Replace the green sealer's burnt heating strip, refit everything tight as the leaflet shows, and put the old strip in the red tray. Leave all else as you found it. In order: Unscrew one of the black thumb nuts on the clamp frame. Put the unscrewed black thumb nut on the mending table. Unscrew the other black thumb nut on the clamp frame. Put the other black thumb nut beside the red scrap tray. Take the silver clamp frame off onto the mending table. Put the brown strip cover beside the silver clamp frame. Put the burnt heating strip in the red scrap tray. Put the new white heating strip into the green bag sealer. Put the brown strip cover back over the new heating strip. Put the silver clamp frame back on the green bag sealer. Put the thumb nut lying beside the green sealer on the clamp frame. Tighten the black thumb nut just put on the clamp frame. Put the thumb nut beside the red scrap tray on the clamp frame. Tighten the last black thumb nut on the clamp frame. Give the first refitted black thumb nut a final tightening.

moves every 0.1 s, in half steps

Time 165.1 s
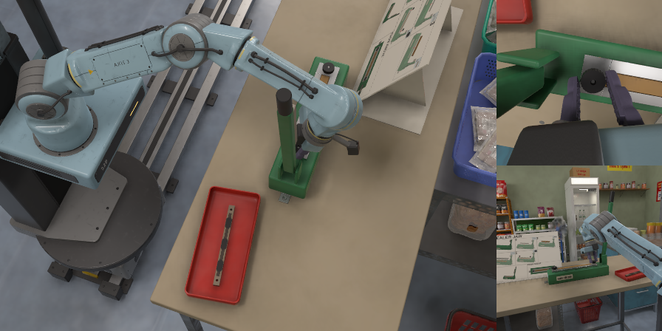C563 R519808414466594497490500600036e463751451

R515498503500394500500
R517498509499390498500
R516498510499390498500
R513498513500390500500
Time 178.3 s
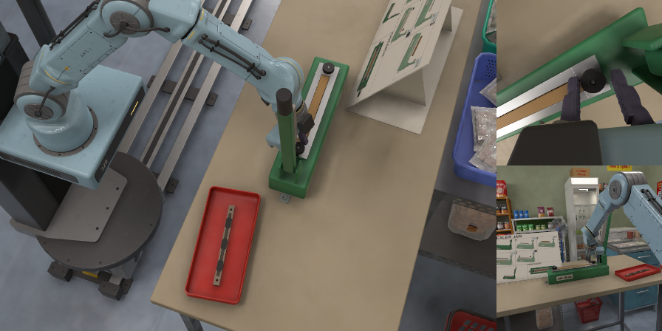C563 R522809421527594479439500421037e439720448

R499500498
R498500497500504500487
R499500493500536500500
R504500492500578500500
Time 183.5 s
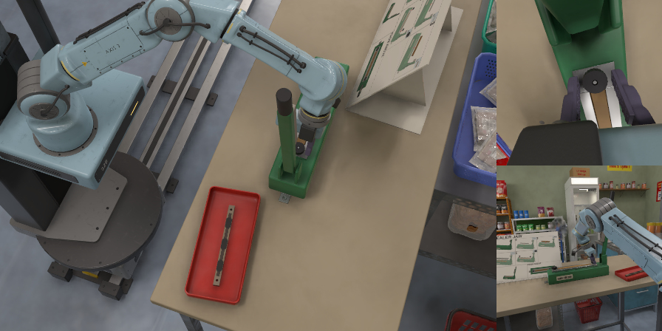C563 R523809416490594468404500529037e455738461

R504498518499392498500
R499498518499392498500
R495500517499392498500
R490498510500392500493
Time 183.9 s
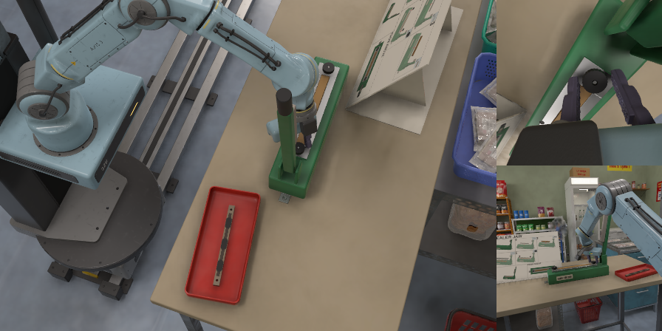C563 R523809420514594469409500458037e444724456

R489498506500420500500
R493498501499464498488
R500500497500520500500
R504500492501570502500
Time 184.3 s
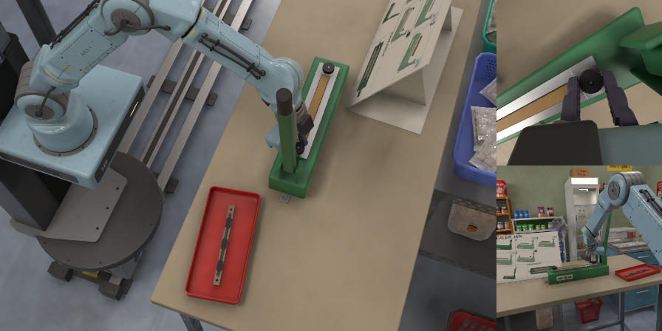C563 R522809420525594477433500426027e440721451

R504500489500600500500
R503502488500610500494
R500502487500614500500
R497502487500612500500
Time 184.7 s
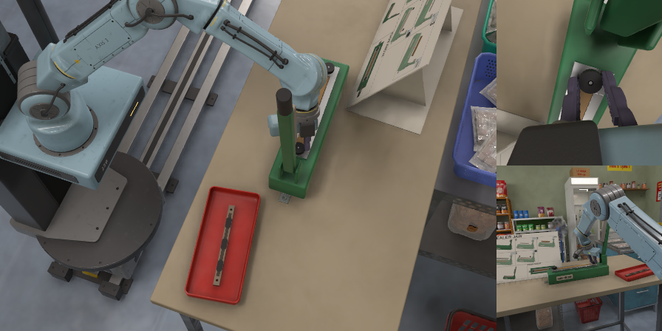C563 R522809418501594466400499496027e450731462

R495502487499612498500
R493502488499614498500
R491502489499612498500
R491502492499612498500
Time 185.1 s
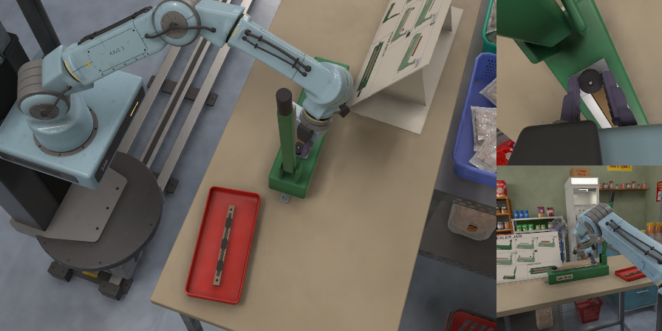C563 R521809416475594477430499572027e460745460

R488502494499612498500
R488502497499614498500
R492502499498588501500
R497500500498542501500
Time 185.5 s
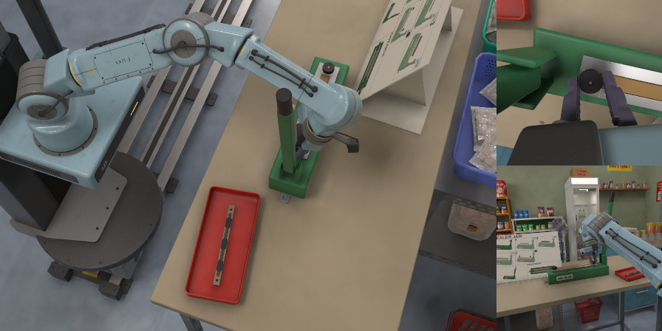C563 R518809415465594500499499600027e464753453

hold
hold
R501500494499502498510
R503500490499494498500
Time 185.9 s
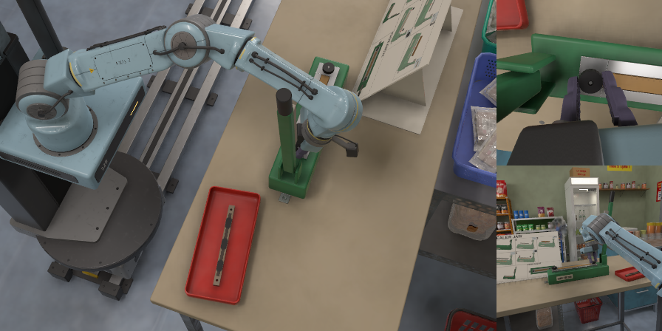C563 R518809415466594502503499600027e464753452

R508500491497456500500
R514500499500414500500
R518500506500394500500
R517500505499390498500
